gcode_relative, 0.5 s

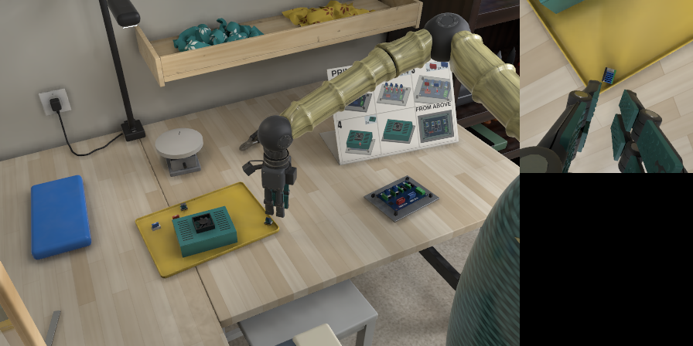R 703 -8 79, 1 0 -100, 43 -90 0, 24. Camera 22 687 958, 57 -54 -62, -70 -71 -4

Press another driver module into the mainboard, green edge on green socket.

G91 G1 X2.9 Y4.7 Z-6.8 A0.3 B0.2 C0.0 S24.4
